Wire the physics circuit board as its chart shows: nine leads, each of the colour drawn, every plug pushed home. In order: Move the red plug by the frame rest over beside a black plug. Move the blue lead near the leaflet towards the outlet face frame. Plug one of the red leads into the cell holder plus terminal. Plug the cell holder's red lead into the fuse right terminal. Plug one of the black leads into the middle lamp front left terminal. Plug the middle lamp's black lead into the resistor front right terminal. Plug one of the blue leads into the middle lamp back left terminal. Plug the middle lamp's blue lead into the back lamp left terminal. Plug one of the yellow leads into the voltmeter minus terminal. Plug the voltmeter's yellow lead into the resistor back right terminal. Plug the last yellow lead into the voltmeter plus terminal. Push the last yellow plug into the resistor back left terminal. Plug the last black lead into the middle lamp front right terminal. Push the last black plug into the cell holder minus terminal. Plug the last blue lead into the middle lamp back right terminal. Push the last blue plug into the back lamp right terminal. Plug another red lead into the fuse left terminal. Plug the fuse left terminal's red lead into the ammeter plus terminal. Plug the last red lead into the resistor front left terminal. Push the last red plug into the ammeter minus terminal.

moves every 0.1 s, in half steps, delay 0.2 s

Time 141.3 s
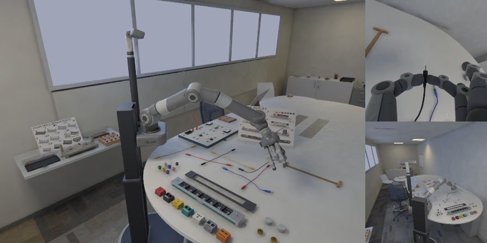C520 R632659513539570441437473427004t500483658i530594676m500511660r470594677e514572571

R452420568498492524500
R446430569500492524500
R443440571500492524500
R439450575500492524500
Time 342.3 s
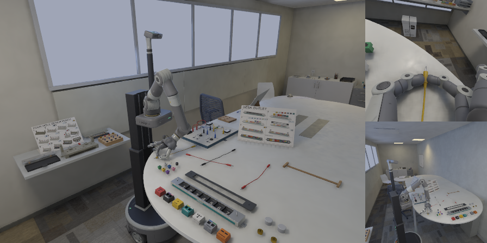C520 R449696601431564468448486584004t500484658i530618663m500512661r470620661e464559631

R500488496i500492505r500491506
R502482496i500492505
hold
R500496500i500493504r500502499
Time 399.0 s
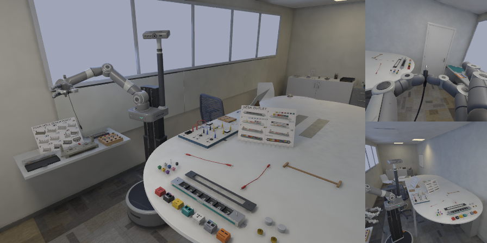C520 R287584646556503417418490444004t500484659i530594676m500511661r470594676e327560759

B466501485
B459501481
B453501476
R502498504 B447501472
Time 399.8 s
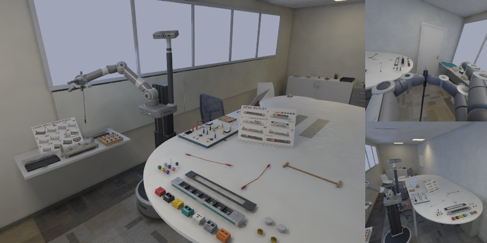C520 R295584697542503409410490458004t500484659i530594676m500511661r470594676e349560799

R502498502 B432502460
B431502459
B432502460
B434502460
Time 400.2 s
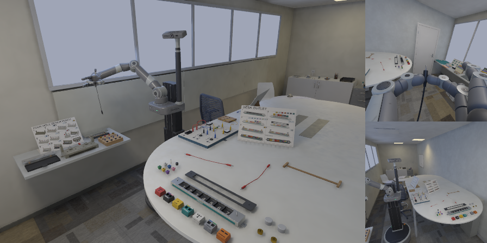C520 R306583737530503405405490469004t500484659i530594676m500511661r470594676e373560830

B437502461
B441502463
B445501466
B450501470
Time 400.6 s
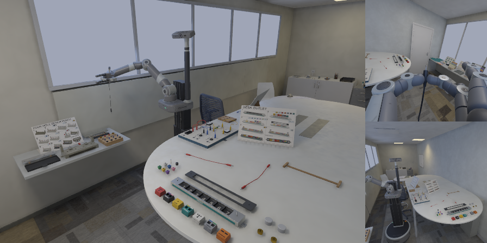C520 R323583773518503402402489482004t500484659i530594676m500511661r470594676e401560858

B457501472
B464501477
R496502496 B470500482
R499502494 B478500487
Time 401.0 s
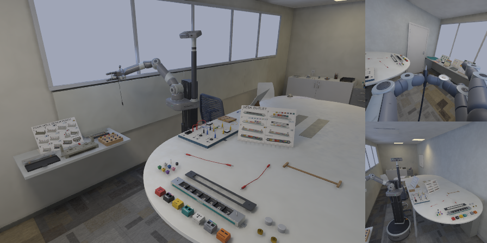C520 R337583798509503400401489491004t500484659i530594676m500511661r470594676e424560876

R501500494 B487500490
B494500495
B499500501
B501500508
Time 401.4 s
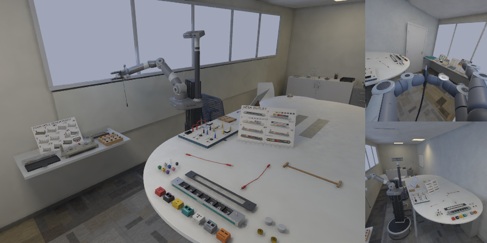C520 R344583806506503400401489494004t500484659i530594676m500511661r470594676e435560883

B501500516
B500500525
R500500498 B500500533
R500500496 B500500540
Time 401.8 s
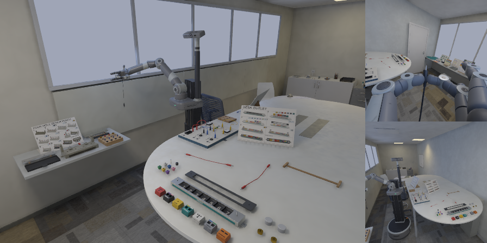C520 R345583800510503401401490490004t500484659i530594676m500511661r470594676e434560882

B500500546
B500500552
B500500558
B500500564
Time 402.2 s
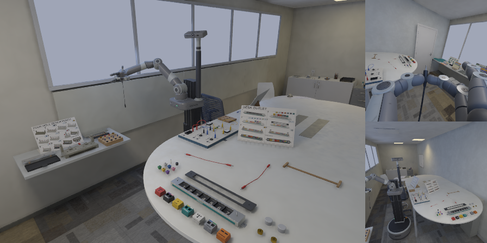C520 R351583780523503403403490477004t500484659i530594676m500511661r470594676e429560873

R502500498 B500500568
B500500572
B500500575
B500500578
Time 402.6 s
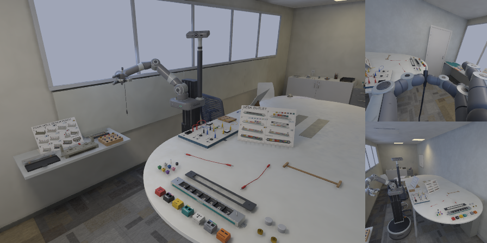C520 R366584750542503409410490458004t500484659i530594676m500511661r470594676e424560858

B500500579
B499500580
B499500581
B500500581
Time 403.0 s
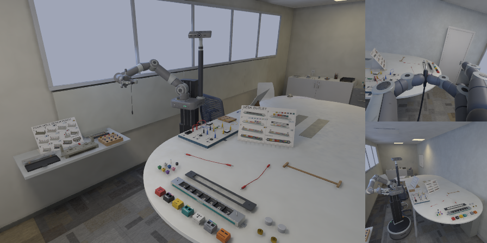C520 R391584720563503422423490437004t500484659i530594676m500511661r470594676e421560839

B500500579
R500500498 B500500577
B500500575
B500500571
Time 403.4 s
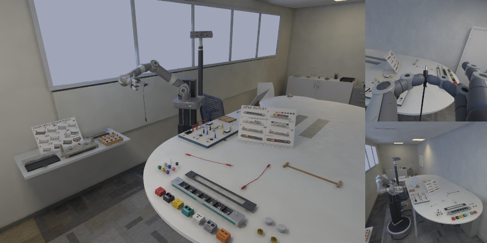C520 R424584696580503440441490420004t500484659i530594676m500511661r470594676e423560819

B500500567
B500500563
B500500558
B500500552
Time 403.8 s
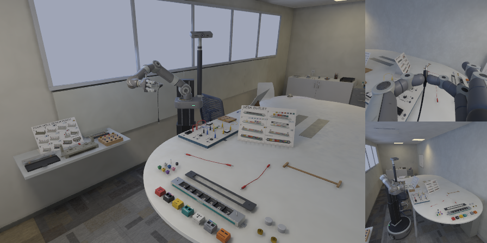C520 R456583682591503459459490409004t500484659i530594676m500511661r470594676e429560801

R498500502 B500500545
B500500539
B500500531
B500500524
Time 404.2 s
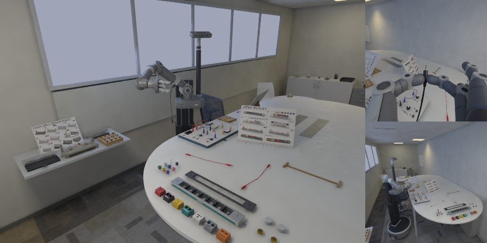C520 R481584677596503473474490404004t500484659i530594676m500511661r470594676e436560790

R498500500 B500500517
R496500500 B500500509
hold
hold
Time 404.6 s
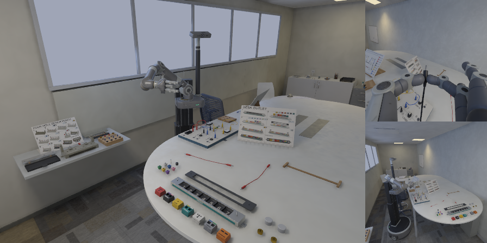C520 R491584676598503480480489402004t500484659i530594676m500511661r470594676e440560785

hold
hold
hold
hold
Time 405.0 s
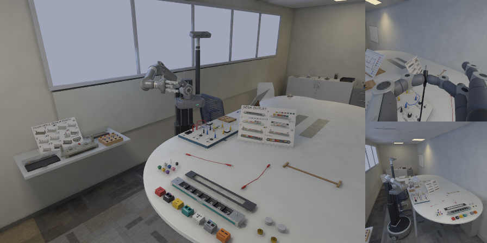C520 R491584676598503480481490402004t500484659i530594676m500511661r470594676e440560784

hold
hold
hold
hold
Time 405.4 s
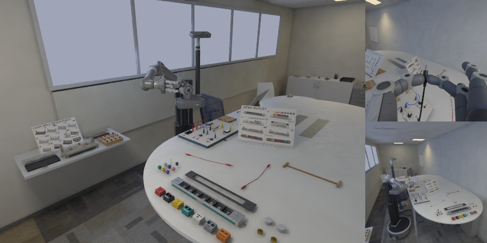C520 R491584676598503480481490402004t500484659i530594676m500511661r470594676e440560784

hold
hold
hold
hold
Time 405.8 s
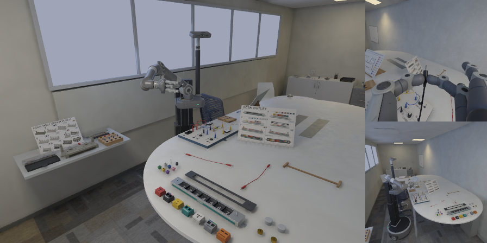C520 R491584676598503480480490402004t500484659i530594676m500511661r470594676e440560784

hold
R502500500
hold
hold
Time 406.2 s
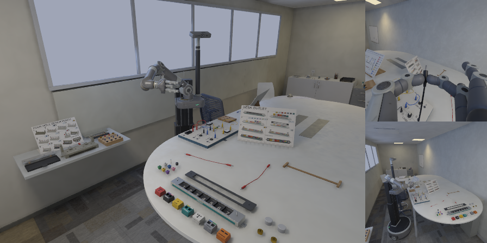C520 R491584676598503480480490402004t500484659i530594676m500511661r470594676e440560784

hold
hold
hold
hold
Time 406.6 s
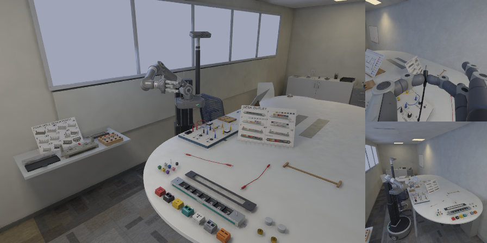C520 R491584676598503480481490402004t500484659i530594676m500511661r470594676e440560784

hold
hold
R500500498500500504500
R500502496497500506500
R499506494495502512500
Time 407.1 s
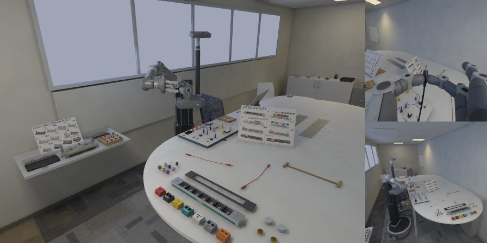C520 R491584676598503480481489402004t500484659i530594676m500511661r470594676e440560784

R499508490494504518500
R501510488492504521500
R503514484490502527500
R504516480489504533500
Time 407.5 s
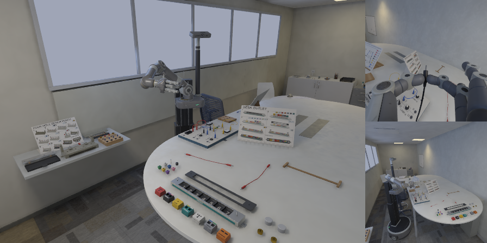C520 R491585674597513478480484403004t500484659i530594676m500511661r470594676e442558784

R502518476486504539500
R502522476486504545500
R504526472483504551500
R505526468483502555500
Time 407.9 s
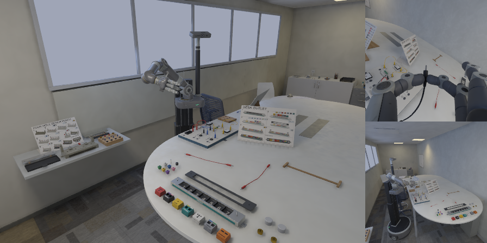C520 R491590669590535474485470406004t500484659i530594676m500511661r470594676e448554783

R503528466483500557500
R501530466483500559500
R501530466485500561500
R505530466484498563500
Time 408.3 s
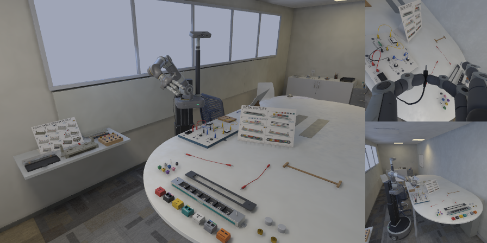C520 R491597661569565467500454411004t500484659i530594676m500511661r470594676e459546782

R505532466486496563500t500515491m500475481
R503532466489496561500
R503532466489496561500
R503534464491496561500
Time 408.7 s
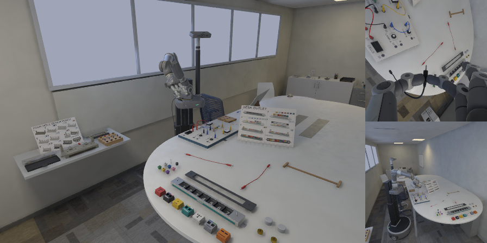C520 R491604655539583461522450416004t500484659i530594676m500511661r470594676e472541780

R505536462493496560500
R506538460493496554500t500517488m500478485
R502538460496496548500t500516489m500484491
R501536462498496544500
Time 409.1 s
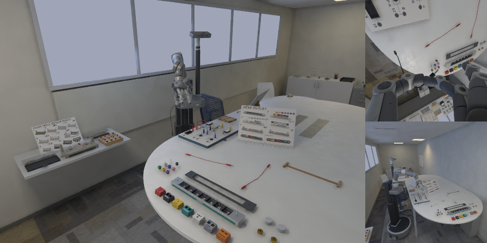C520 R491612645497589455549462421000t500486659i530594676m500504655r470594676e485539775

R501534466499498538500
R503530470497498532500m500483491
R502528474498498526500m500482490
R500524478498500518500t500516489
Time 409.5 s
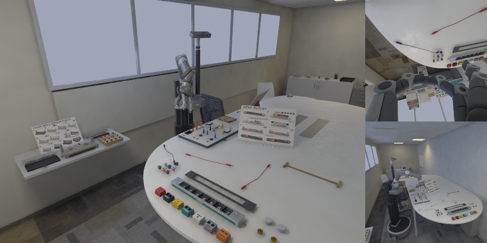C520 R490620637472584454560478423000t500487659i530594676m500504655r470594676e495543766

R500520480499500514500t500514490i500496501m500484491r500496502e510520475
R499516484t500510493i500491503m500490495r500491503
R499512488t500506495i500491503m500495498r500491503
R498506496500500502500t500502497i500491503m500501501r500491503
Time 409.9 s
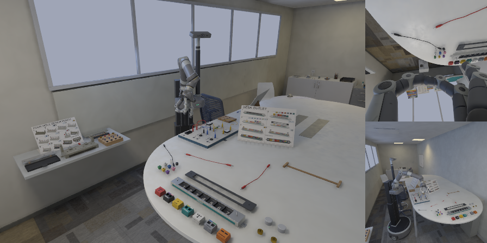C520 R491624631462579453563485424000t500486659i530592677m500504656r470593677e500547760

R498502500t500501498i500502500m500504503r500502500
R500500502500500500500t500501498i500513495r500513495
Rt500501498i500519492r500518492
R500500500i500517492m500501501r500517492
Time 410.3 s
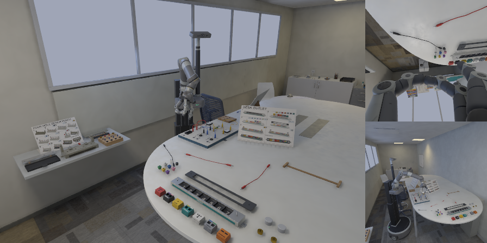C520 R490625630461579453563486424000t500485658i530586679m500506657r470586679e500549758

Rt500506496i500513493m500492495r500513493
Rt500511493i500506497m500484489r500506497
Rt500514491i500498501m500480486r500498501
Rt500509494i500492505m500487491r500492505
